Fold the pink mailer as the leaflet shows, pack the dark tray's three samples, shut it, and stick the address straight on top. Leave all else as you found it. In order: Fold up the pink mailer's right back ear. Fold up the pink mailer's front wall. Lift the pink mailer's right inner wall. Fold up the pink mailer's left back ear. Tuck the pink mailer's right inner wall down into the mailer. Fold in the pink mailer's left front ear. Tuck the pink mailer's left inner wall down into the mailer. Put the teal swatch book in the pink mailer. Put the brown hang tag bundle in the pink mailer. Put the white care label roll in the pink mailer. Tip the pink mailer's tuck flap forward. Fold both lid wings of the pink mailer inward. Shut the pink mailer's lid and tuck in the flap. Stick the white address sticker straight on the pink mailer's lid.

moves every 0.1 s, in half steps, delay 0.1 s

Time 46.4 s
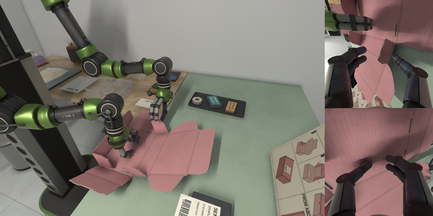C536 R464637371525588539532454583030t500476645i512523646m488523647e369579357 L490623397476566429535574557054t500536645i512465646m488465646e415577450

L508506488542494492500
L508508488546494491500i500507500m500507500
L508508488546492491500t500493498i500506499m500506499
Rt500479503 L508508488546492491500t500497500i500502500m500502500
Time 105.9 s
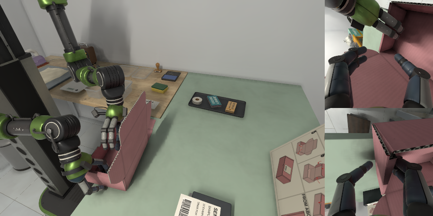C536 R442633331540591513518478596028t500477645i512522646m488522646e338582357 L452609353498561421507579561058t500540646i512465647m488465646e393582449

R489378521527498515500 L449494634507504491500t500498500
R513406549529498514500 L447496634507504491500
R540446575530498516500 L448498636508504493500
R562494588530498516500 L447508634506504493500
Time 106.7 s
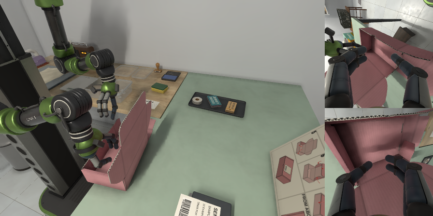C536 R452621350524588542522453585030t500477645i512523647m488523647e360581354 L437612395500566425517574565055t500537645i512465647m488465646e363579473

R525586531514500508500 L497592531
R513568516 L502570512
R503552507503500501500
R500530504 L501514502
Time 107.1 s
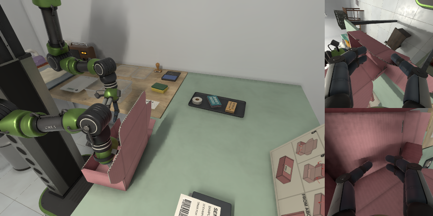C536 R456635355520585549524448582030t500477645i512523647m488524647e364581353 L436625400500566425517574565055t500537645i512465647m488465646e359578474

hold
hold
Rt500498501
hold
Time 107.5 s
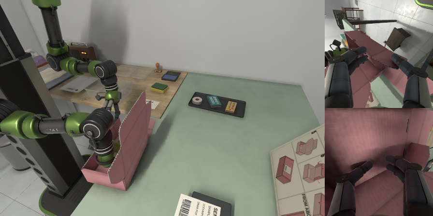C536 R457637355520585549524448582028t500478644i512523647m488524647e364581353 L436626400500567425517573566055t500537645i512465647m488465646e359578474

Rt500497502
Rt500496502
hold
Rt500495502 L497498499
hold
Rt500494502
hold
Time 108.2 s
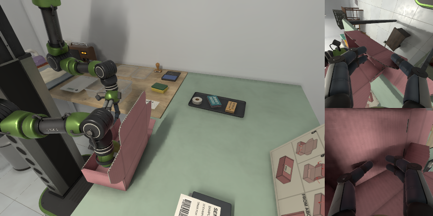C536 R457637355520585548524448582028t500478645i512523647m488524647e364581353 L436626400500567425517573566055t500537645i512465647m488465646e359578474

Rt500493502 L498500501
Rt500493501
hold
Rt500493501 L512500498
Rt500492502 L534500493501502502500
L554502485503502503500
L565504475507504506500
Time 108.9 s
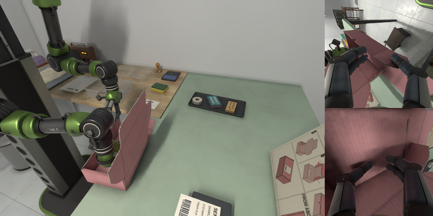C536 R457637356520585549524448582029t500477645i512523647m488524647e364581353 L439626400499567426517573566055t500537645i512465647m488465646e363579471

L563506463509504507500
Rt500492502 L558510450509506507500
L545512440509506507500
L530514433511506506500
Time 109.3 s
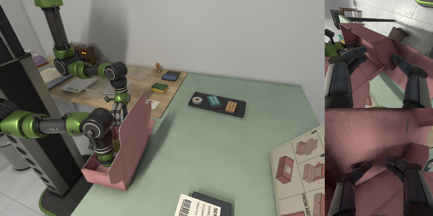C536 R457637356520585549524448582029t500477645i512523647m488524647e364581353 L449627394495570429516571569055t500537645i512465647m488465646e376582464

Rt500491502 L513516428511504506500
L497514426511504506500
L481512428509504507500
L466508434509506507500
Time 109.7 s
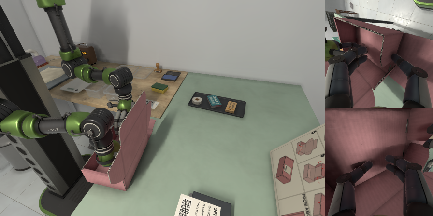C536 R457637356520585549524448582029t500477645i512523647m488524647e364581354 L451630382490574433515567572055t500537645i512465647m488465646e386583458

L450506444510506505500
Rt500490502 L438504457510506505500
L443502470508504505500
hold
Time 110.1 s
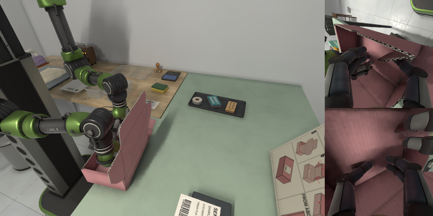C536 R457637356520585549524448582029t500477645i512523647m488524647e364581354 L444631374486577438515563576055t500537645i512465647m488465646e388583455

L482500492t500499501
Rt500490502
hold
hold
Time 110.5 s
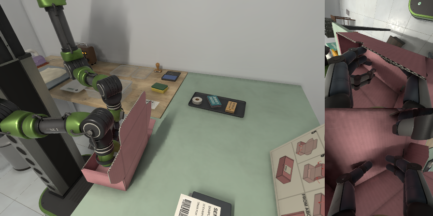C536 R457637356520585549524448582030t500477645i512523647m488524647e364581353 L440631372484578439514562577055t500537646i512465647m488465646e388583455

Rt500489502
Lt500500499
L514498509497500499500
L542496525494496496500
L561494547489494494500
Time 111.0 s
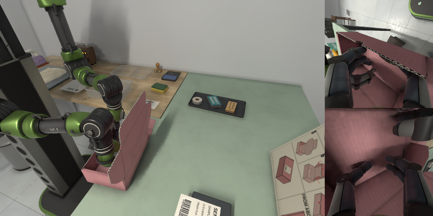C536 R457637356520585549524447582030t500476645i512523647m488524647e364581354 L443631373485577438515563576054t500536645i512465647m488465646e388583455

L563490568486494492500
L548486584486494491500
L522482596485492489500
L505480584
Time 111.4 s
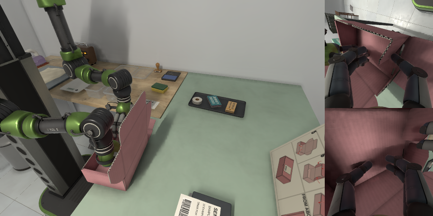C536 R457637356520585549524448582030t500476645i512523647m488524647e364581353 L451629386491573432515569571055t500536645i512465647m488465646e383583460

L498486555493496494500
Rt500489503
hold
hold
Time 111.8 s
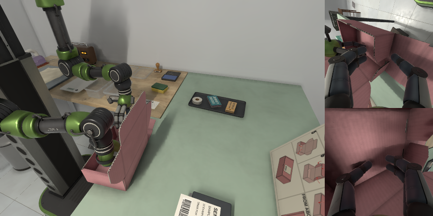C536 R457637356520585549524448582030t500476646i512523647m488524647e364581353 L451627392493571430516570569055t500536645i512465647m488465646e378582463

Rt500489502
L497500503500494500500t500504500i500496500m500495500
L488502520496468501500t500508500i500492500m500492500
Rt500488502 L478502538495438504500t500507500i500493500
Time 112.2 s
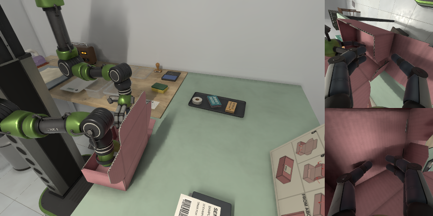C536 R457637356520585549524448582030t500476646i512523647m488524647e364581353 L451628393497570429512571570062t500540645i512461647m488461647e376582463

L470504555491414505500
L467504564492404507500
L470512565491406505500
L476522561491416505500
